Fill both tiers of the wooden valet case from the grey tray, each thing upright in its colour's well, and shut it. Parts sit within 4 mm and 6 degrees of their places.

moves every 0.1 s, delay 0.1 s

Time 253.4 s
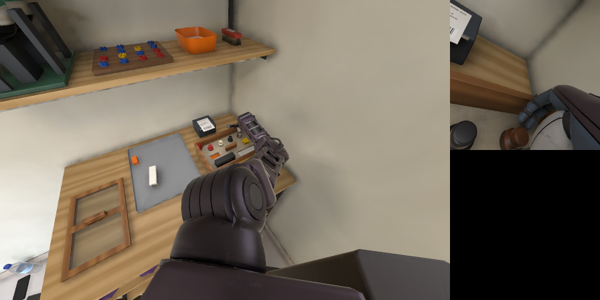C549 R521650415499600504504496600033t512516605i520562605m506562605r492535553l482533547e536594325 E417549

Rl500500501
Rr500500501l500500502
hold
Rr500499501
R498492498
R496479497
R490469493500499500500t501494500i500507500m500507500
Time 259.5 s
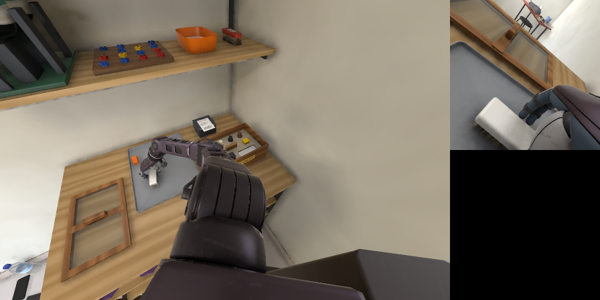C549 R409662351500600500405500468045t513510605i520568606m506568605r492534555l482533550e487600331 E417549

Rt500505500i500495500m500495500
R500499499t500505500i500494500m500495500
Rt500504500i500494500m500495500
Rt500505500i500494500m500495500
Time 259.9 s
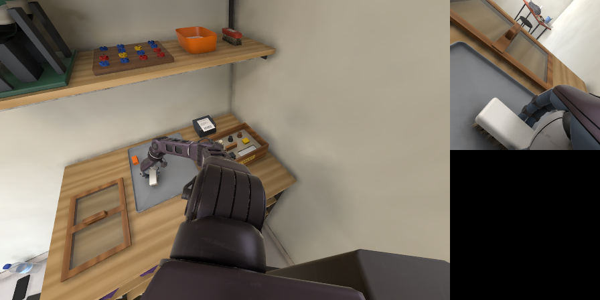C549 R409662351500600500405500468033t513516605i520561606m506561605r492534555l482533550e487600332 E417549

Rt500503499i500498499m500499499
Rt500508498i500496499m500498499r500500499l500500499
Rt501514497i499494498m499496498r500500497l500500498
Rt501515497i499493498m499494498l501500498
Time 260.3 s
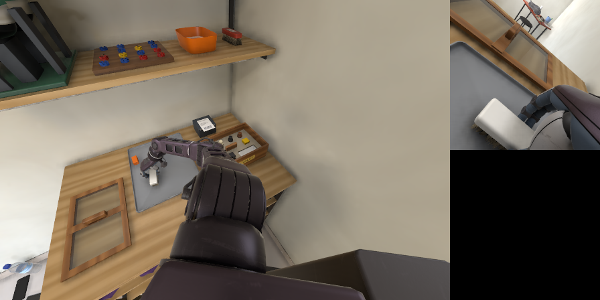C549 R409662351500600500405500468031t513517604i520560606m506560605r492534555l482533549e487600332 E417549

Ri499492498m500493498r500500498l501500498
Rr500500498l501500498
Rr500500498l500500498
Rr500500498l500500498
hold
Rt502514497r500500498l500500498
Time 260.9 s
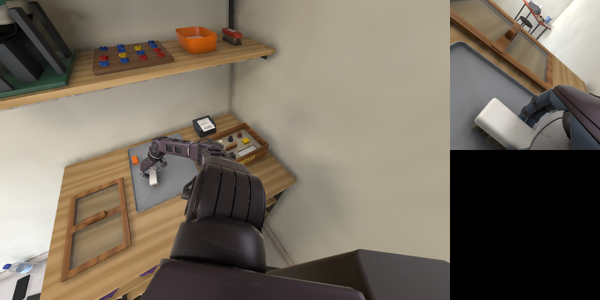C549 R409662351500600500405500468030t513517604i520559605m506560605r492533550l482533545e487600331 E417549

Re498503497
R500499499e497509492
Rr499501499l500501499e496514487
Re494516485
